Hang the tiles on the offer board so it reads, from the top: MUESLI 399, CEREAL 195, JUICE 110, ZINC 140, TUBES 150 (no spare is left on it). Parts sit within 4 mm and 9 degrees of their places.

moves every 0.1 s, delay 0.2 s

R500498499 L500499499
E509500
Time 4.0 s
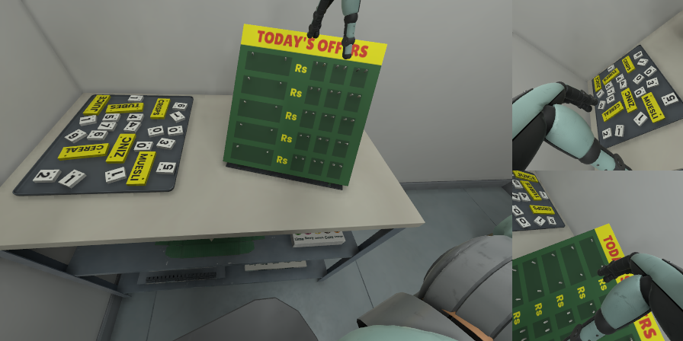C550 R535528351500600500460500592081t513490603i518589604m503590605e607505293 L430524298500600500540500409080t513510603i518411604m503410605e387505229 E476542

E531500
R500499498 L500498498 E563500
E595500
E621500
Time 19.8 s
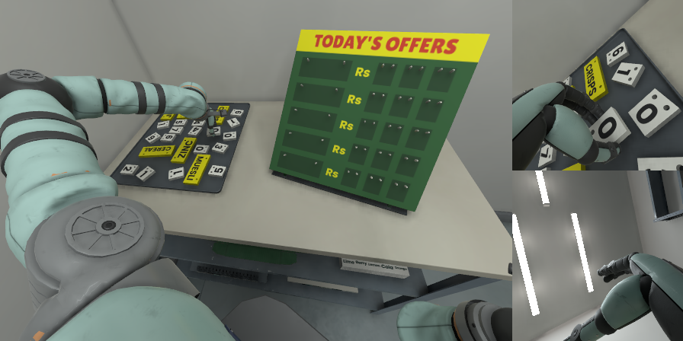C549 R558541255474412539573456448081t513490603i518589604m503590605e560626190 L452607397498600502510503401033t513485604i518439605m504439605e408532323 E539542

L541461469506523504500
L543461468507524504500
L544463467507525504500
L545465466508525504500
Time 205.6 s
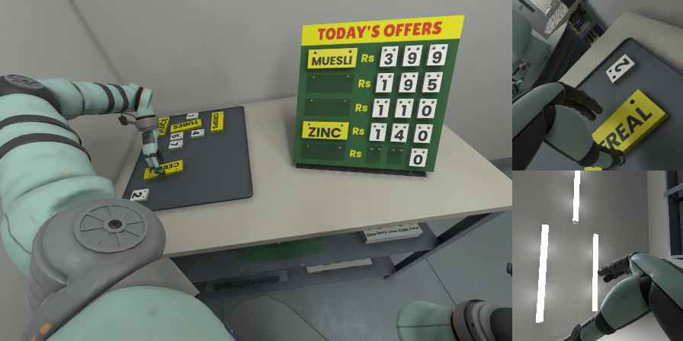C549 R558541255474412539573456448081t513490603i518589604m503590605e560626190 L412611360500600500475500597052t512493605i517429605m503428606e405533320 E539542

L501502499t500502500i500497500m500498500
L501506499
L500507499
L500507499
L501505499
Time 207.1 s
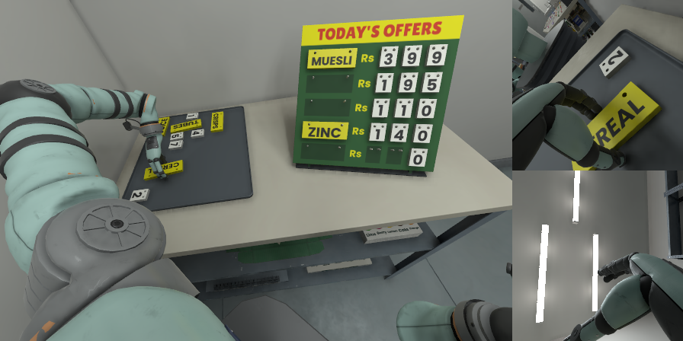C549 R558541255474412539573456448081t513490603i518589604m503590605e560626190 L412616361500600500475500597054t512494605i517428605m503427606e406535322 E539542

L500497500i500505500m500505500
L500494500t500496500m500505500
L500490499t500501500i501500500m500505500
L501486498t501494499i500503499m500502499
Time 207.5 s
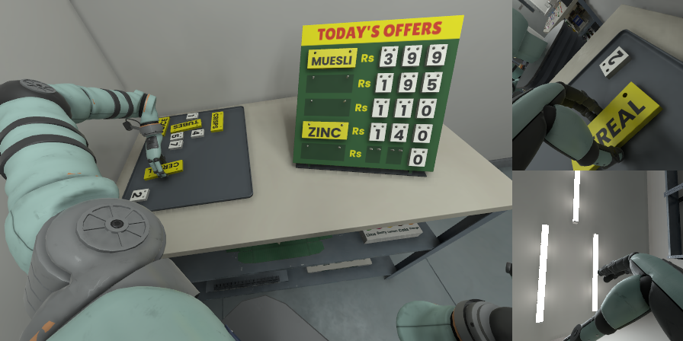C549 R558541255474412539573456448081t513490603i518589604m503590605e560626190 L412616361500600500475500597046t512491605i517432605m504432606e407535322 E539542

L508483498500497496500t501486498i500508499m500503499
L515481499500492492500t501479496i499512498m500504498
L521480500500489488500t501481497m500506499
L527480500500487485500t501480497i500514498m500508499
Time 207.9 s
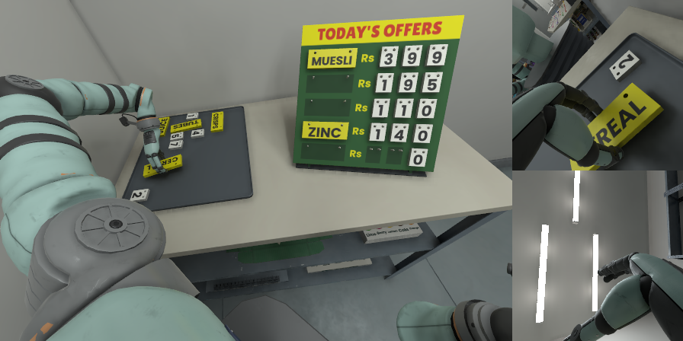C549 R558541255474412539573456448081t513490603i518589604m503590605e560626190 L415610361504600500472501596044t513489604i518433605m504433605e405533321 E539542

L533478501500484483500
L537477502500481480500
L539479501499481478500
L539483501499482478500
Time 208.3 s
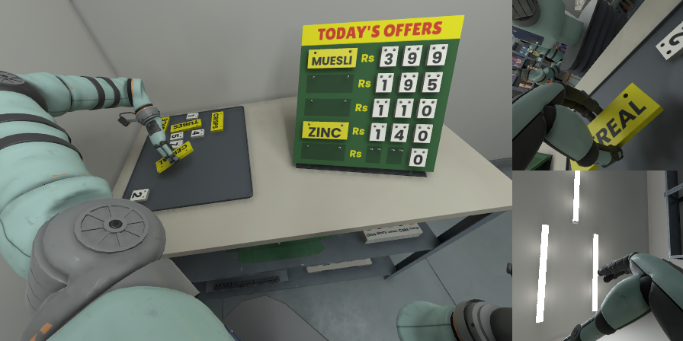C549 R558541255474412539573456448081t513490603i518589604m503590605e560626190 L428601362527596504453510587043t513489604i518434605m503433605e404530318 E539542

L539487502499481478500
L540490502499481478500
L540492502499481478500
L540493501498480479500
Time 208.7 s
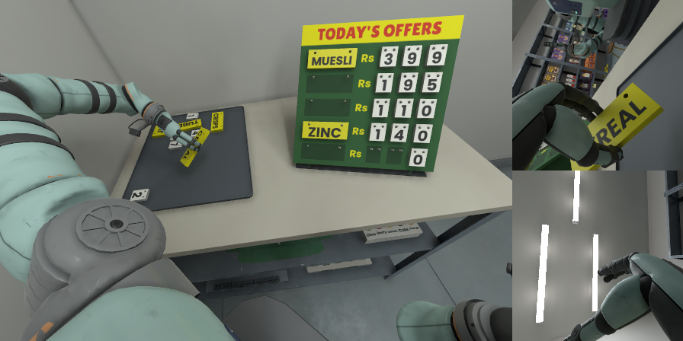C549 R558541255474412539573456448081t513490603i518589604m503590605e560626190 L447594364554583514436530571043t513489604i518434605m504434605e402527315 E539542

L541493500498480479500
L543493499499480479500
L544492499499479481500
L544490499497478482500
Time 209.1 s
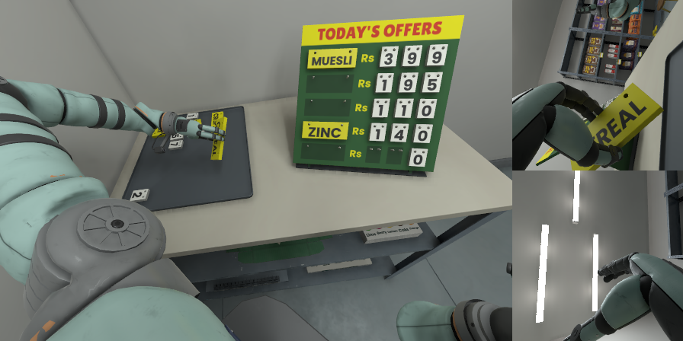C549 R558541255474412539573456448081t513490603i518589604m503590605e560626190 L468591365572560534432556547043t513489604i518434605m504434605e401527314 E539542

L545488498497478482500
L545486498496478483500
L545484498495478484500
L546482498494478486500
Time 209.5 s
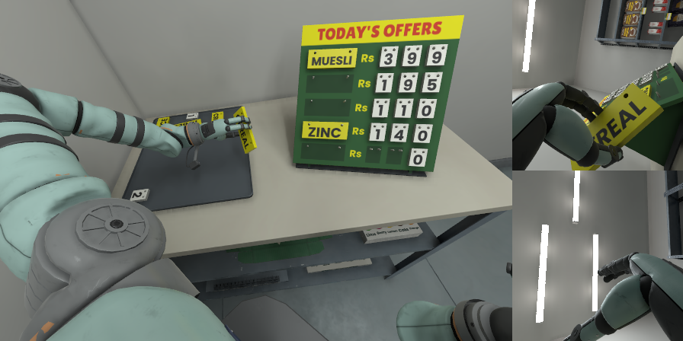C549 R558541255474412539573456448081t513490603i518589604m503590605e560626190 L486586366572545553437573525043t513489604i518434605m504434605e402529316 E539542

L548479499493477487500e524514525
L549476500491476488500
L550474501490476490500
L549473502488476492500
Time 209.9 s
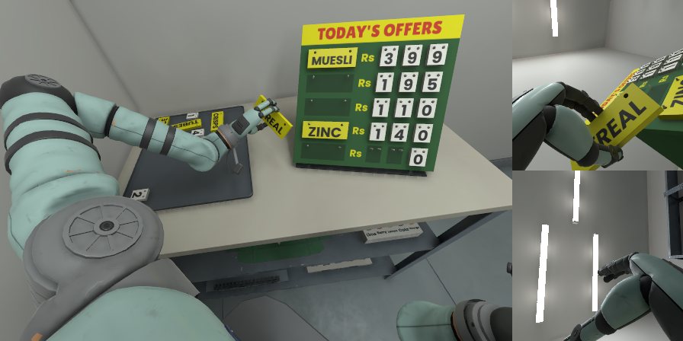C549 R558541255474412539573456448081t513490603i518589604m503590605e560626190 L506577368560536572451587497043t513489604i518434605m504434605e409534324 E539542

L548474505486476494500
L547476507485477496500e568502524
L543482511486479497500e566498517
L538486514487482497500
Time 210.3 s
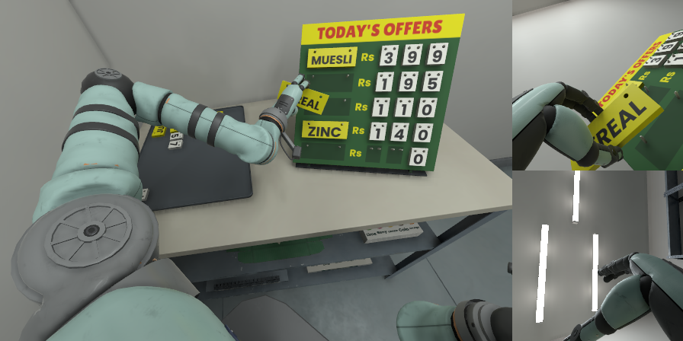C549 R558541255474412539574456448081t513490603i518589604m503590605e560626190 L526567371536546581468588464043t513489604i518434605m504434605e430540338 E539542

L532492515488485497500
L525496515490488498500
L516499512494492499500
L510500508497495499500
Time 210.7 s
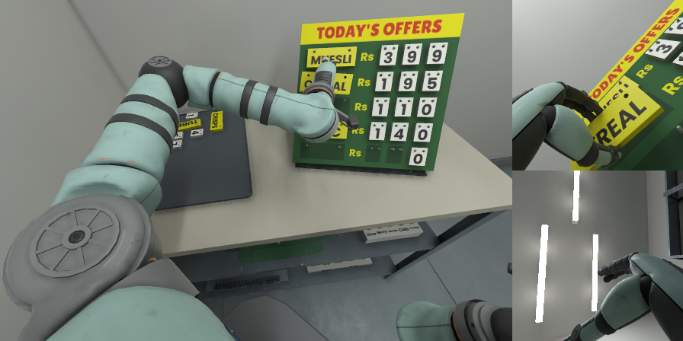C549 R558541255474411539574456448081t513490603i518589604m503590605e559626190 L541563379516562577485578440043t513489604i518434605m504434605e458540343 E539542

L505499504
hold
L500498499500500500500
hold
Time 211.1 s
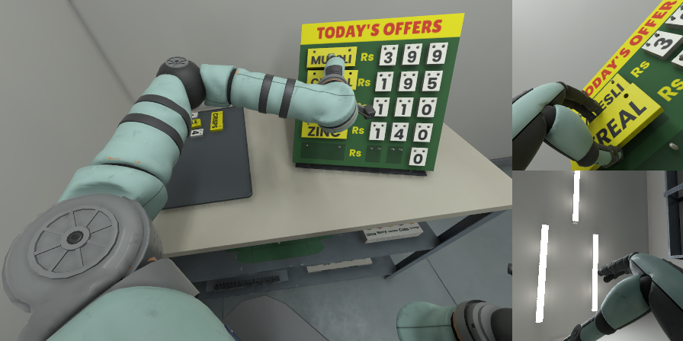C549 R558541255474412539574456448081t513490603i518589604m503590605e560626190 L544564382513564576489577437043t513489604i518434605m504434605e462540343 E539542

hold
L499499501500501499500
L498500503500502497500
L499501503
L499502503
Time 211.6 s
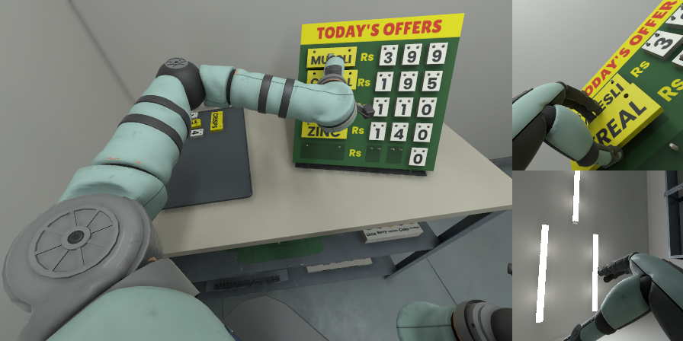C549 R558541255474412539574456448081t513490603i518589604m503590605e559626190 L544564383515564575489577437043t513489604i518434605m504434605e461541343 E539542

L500502503
L501501503
L501501503
L500502502
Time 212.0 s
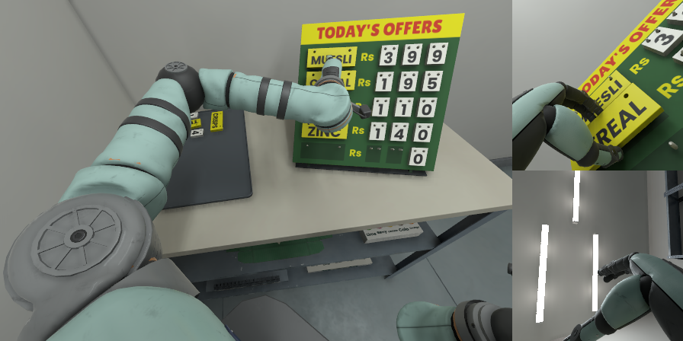C549 R558541255474412539573456448081t513490603i518589604m503590605e560626190 L544566384516564575490577437043t513489604i518434605m504434605e461542343 E539542

L500502502
L500502503
L501502502
hold
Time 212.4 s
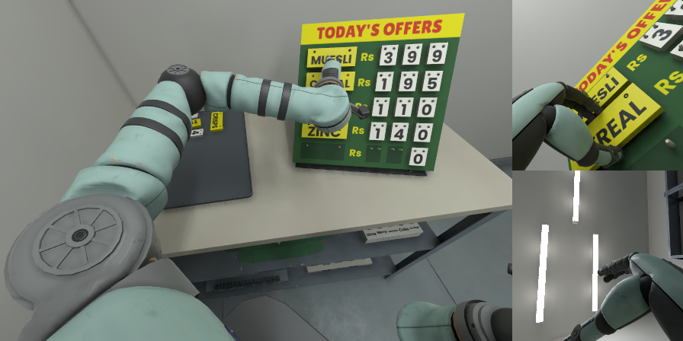C549 R558541255474412539573456448081t513490603i518589604m503590605e560626190 L544567386516564575490577437043t513489604i518434605m504434605e461544343 E539542

L500499499
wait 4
L499498499
hold
hold
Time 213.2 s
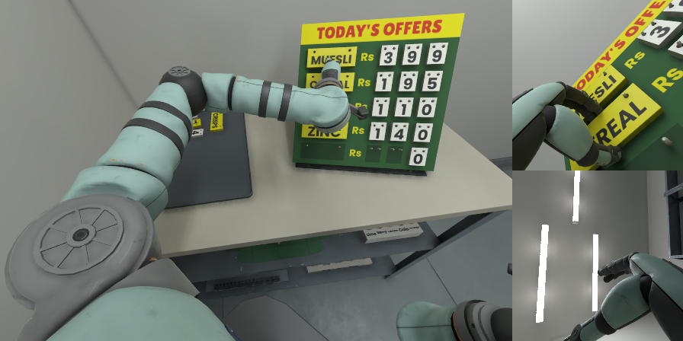C549 R558541255474412539574456448081t513490603i518589604m503590605e560626190 L544568387516564575490577437043t512489604i518434605m504434606e461545343 E539542

hold
L499498498t501490499i499506499m500504499
L499497497t500499500i500501500m500501500
Lt500501500i500499500m500499500
Lt500502500i500499500m500498500
Lt500502500i500498500m500498500
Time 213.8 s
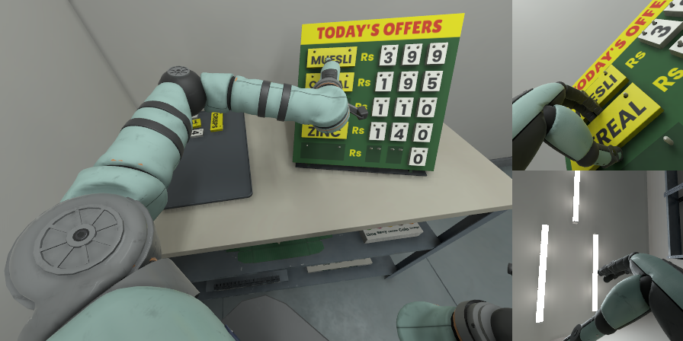C549 R558541255474412539574456448081t513490603i518589604m503590605e560626190 L544568387516564575490577437045t512490605i518433605m504433606e461544343 E539542

L500498498t500502500i500497500m500497500
L500496496t500502500
L499493493i500498500
L497489487t501500500
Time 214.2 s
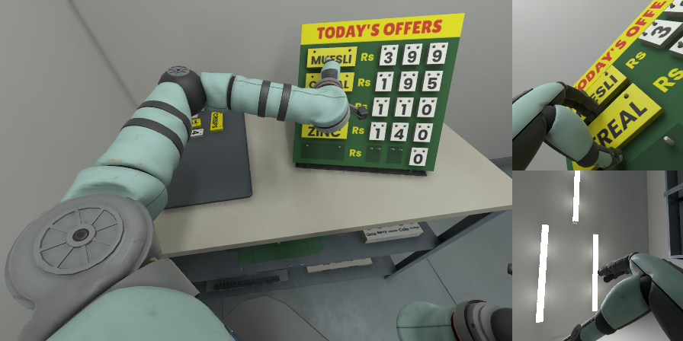C549 R558541255474412539574456448081t513490603i518589604m503590605e560626190 L544568387516564575490577437049t512492605i518431605m503431606e461544343 E539542

L495486484501501500500
L493487486505502502500e496488499
L491492489509503504500t500499500e494491499
L488494489514505506500e488498500
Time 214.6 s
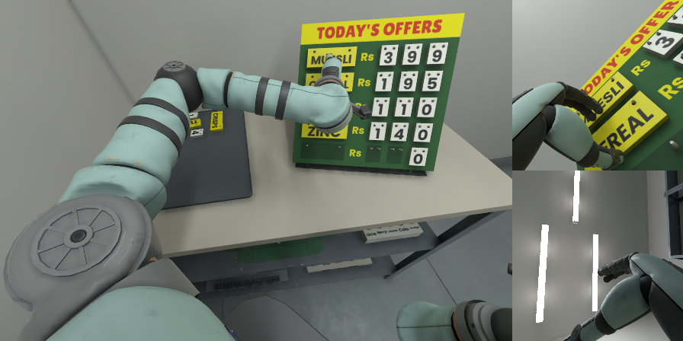C549 R558541255474412539574456448081t513490603i518589604m503590605e560626190 L543564382517563575489577437051t513493605i518429605m503429606e459542343 E539542

L485496489517507508500e483500500
L482497489521508510500
L480497488524508510500
L479499489524508510500
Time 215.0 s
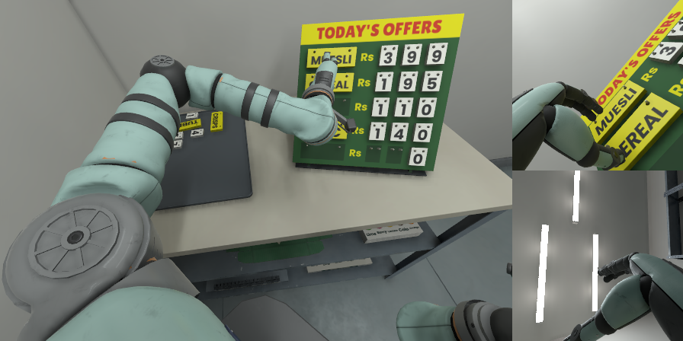C549 R558541255474412539574456448081t513490603i518589604m503590605e560626190 L538561378518549585477586455051t513493605i518429605m503429606e454539343 E539542

L478501491525508511500
L478503492525508511500
L478505493525508511500
L478507494525508511500
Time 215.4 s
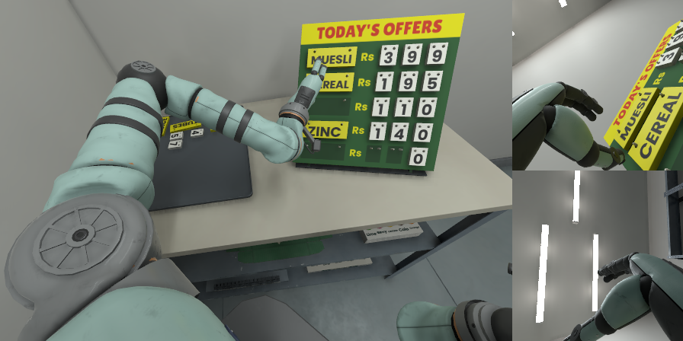C549 R558541255474412539573456448081t513490603i518589604m503590605e560626190 L528560373525514596457590498051t513493605i518429605m503429606e439541341 E539542

L478508496525508511500
L478509497526508511500e480500493
L478509498525508511500e483499493
L478509499525508511500e486498494
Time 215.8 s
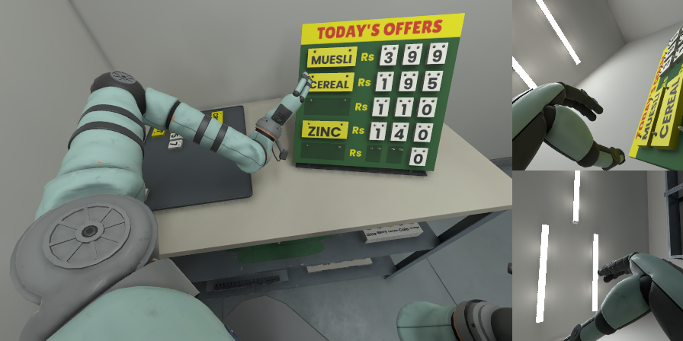C549 R558541255474412539573456448081t513490603i518589604m503590605e560626190 L520562371535487593446578531051t513493605i518429605m503429606e431542338 E539542

L478510499525508511500
L479509500524508512500
L478508501524508512500
L477509501525508512500
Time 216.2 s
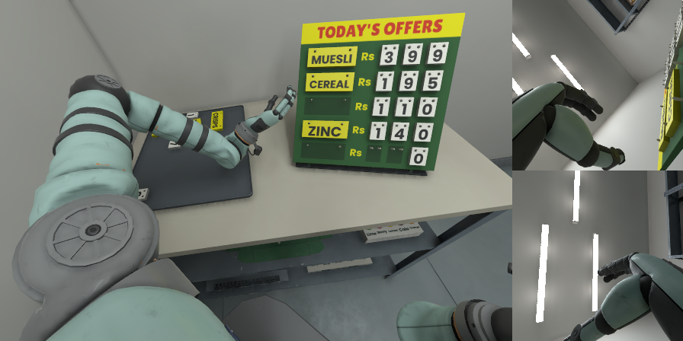C549 R558540255474412539573456448081t513490603i518589604m503590605e560626190 L509567370553459575440545567051t513493605i518429605m503429606e422541334 E539542

L478509502524508512500
L479509502524508513500
L478508503524508513500
L478507503524509513500
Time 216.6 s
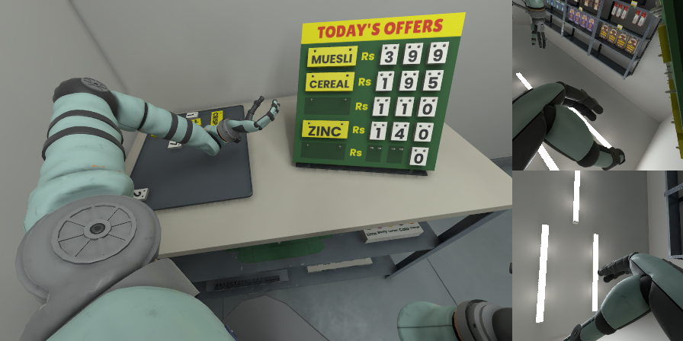C549 R558540255474412539573456448081t513490603i518589604m503590605e560626190 L500572370570448549445505583051t513493605i518429605m503429606e419540332 E539542

L478507503523509513500
L478507504523508513500e501497501
L478507505524508513500e503496501
L479506506524509513500e503497502
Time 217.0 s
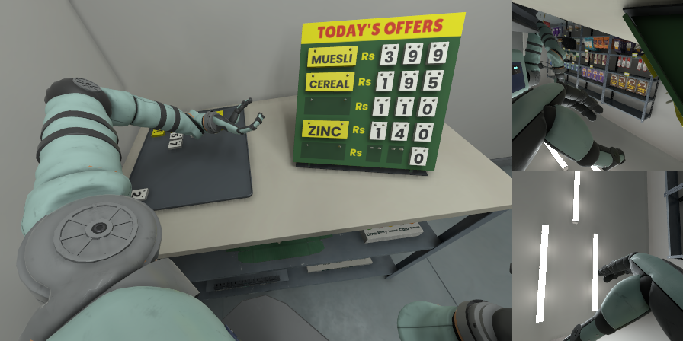C549 R558540255474412539573456448081t513490603i518589604m503590605e560626190 L491575371583450523457469585051t513493605i518429605m503429606e417540331 E539542

L479506507523509513500e502498501
L478506507523509513500e503496501
L478506507523509513500
L478506508523510513500
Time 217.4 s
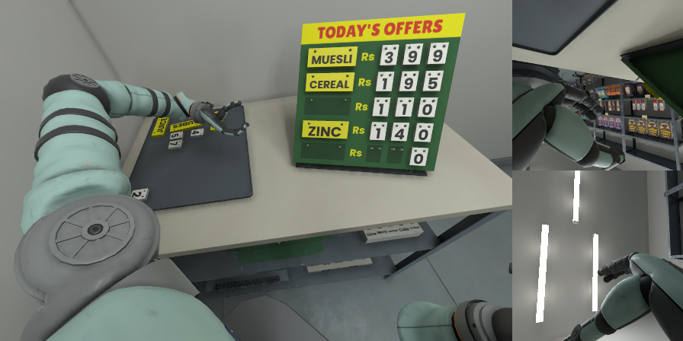C549 R558541255474412539573456448081t513490603i518589604m503590605e560626190 L481580374593464495478433571051t513493605i518429605m503429606e418538331 E539542

L478506509523510514500
L478505511523510514500
L478505512523511513500
L478505512522511513500
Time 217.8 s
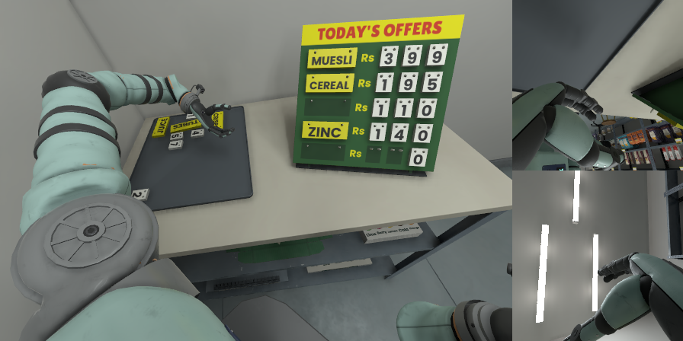C549 R558541255474412539573456448081t513490603i518589604m503590605e560626190 L471585377596490473503410544051t513493605i518429605m503429606e419536332 E539542

L477505513522511513500
L477505515522512513500
L477505515522513514500
L477505516521513514500
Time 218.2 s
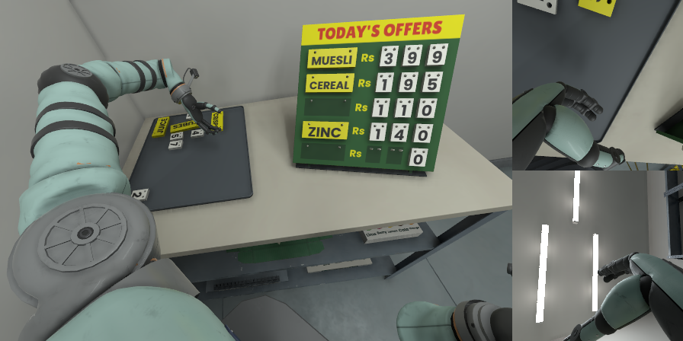C549 R558541255474412539573456448081t513490603i518589604m503590605e560626190 L459589384587525458529405505051t513493605i518429605m503429606e420534332 E539542

L477505518521513514500
L477505519521514514500
L477506519521514514500
L477506519521514514500
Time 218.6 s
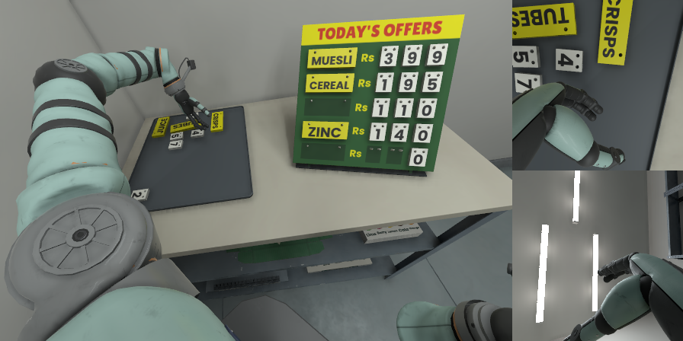C549 R558541255474412539573456448081t513490603i518589604m503590605e560626190 L449593391572553454545415472051t513493605i518429605m503429606e420533331 E539542

L477506520520515514500
L477507520520515514500
L477508520520515514500e498497498
L477509520520515514500e497499498
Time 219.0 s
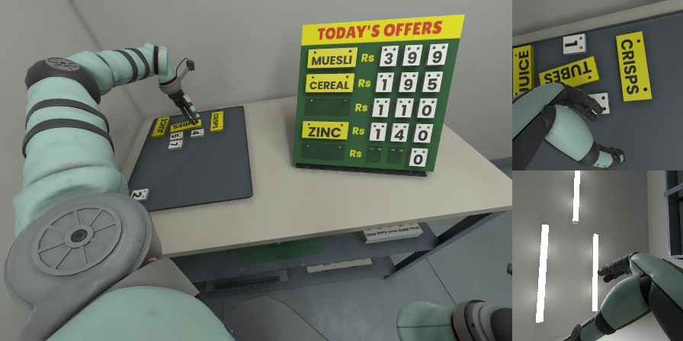C549 R558541255474412539573456448081t513490603i518589604m503590605e560626190 L437597401548579461550439438051t513493605i518429605m503429606e418532330 E539542

L478510520519515514500
L480512518517514513500
L482513515516513512500
L486513512513511510500
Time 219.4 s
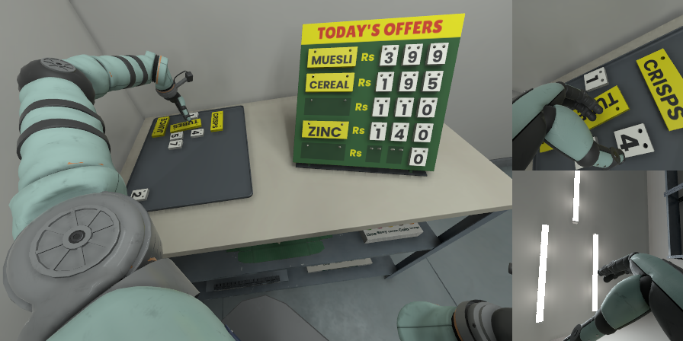C549 R558541255474412539573456448081t513490603i518589604m503590605e560626190 L424603412518597481541475412051t513493605i518429605m503429606e416532329 E539542

L489512509510509508500
L492509505507506505500
L495506502505504503500
L498502500
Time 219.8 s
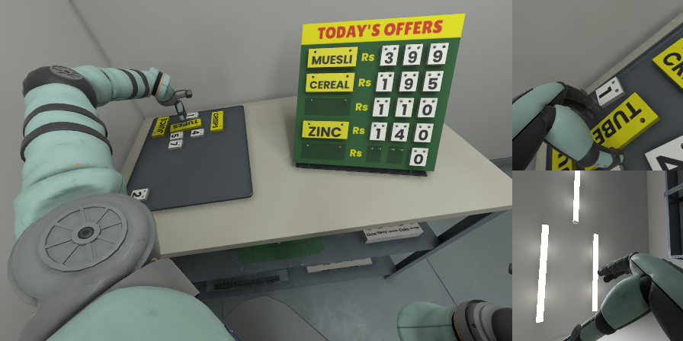C549 R558541255474412539573456448081t513490603i518589604m503590605e560626190 L417609418502600497528496404051t513493605i518429605m503429606e416535329 E539542

hold
hold
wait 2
L501502499500500501500t500503500i500497500m500497500
L501506499501501501500
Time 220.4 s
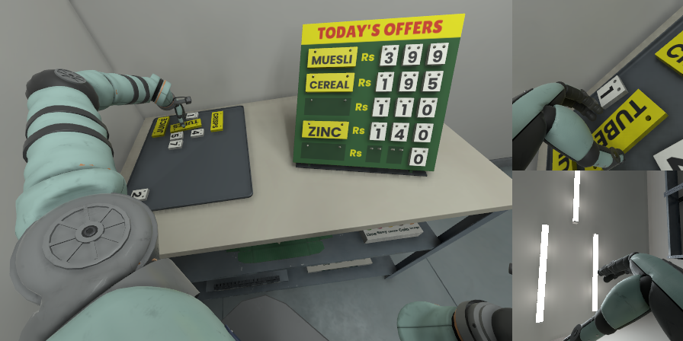C549 R558541255474412539573456448081t513490603i518589604m503590605e560626190 L416610419500600500526500403051t513493605i518429605m503429606e416535329 E539542

L500507499
L500506498
L500504498
L500503498
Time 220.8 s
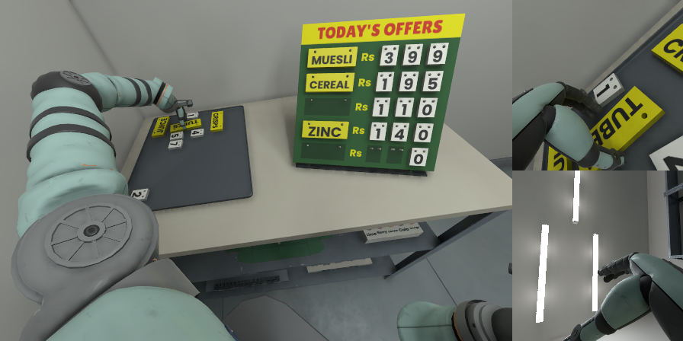C549 R558541255474412539573456448081t513490603i518589604m503590605e560626190 L416613419500600501525501403055t513495605i518427605m503427606e416537330 E539542

hold
L501499499
hold
hold
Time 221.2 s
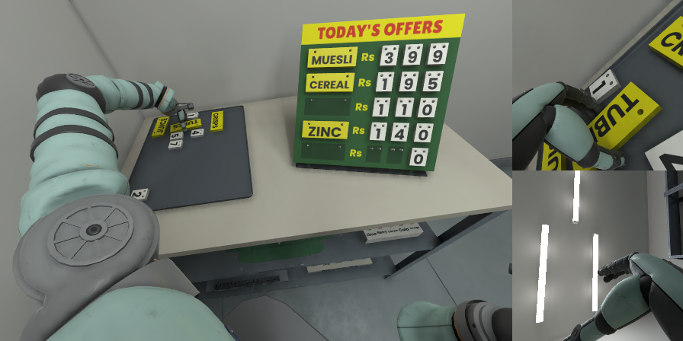C549 R558541255474412539573456448081t513490603i518589604m503590605e560626190 L416615419500600501525501403056t513495605i518427605m503426606e417538330 E539542

hold
hold
L501498498
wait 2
Lt500497500i500503500m500503500
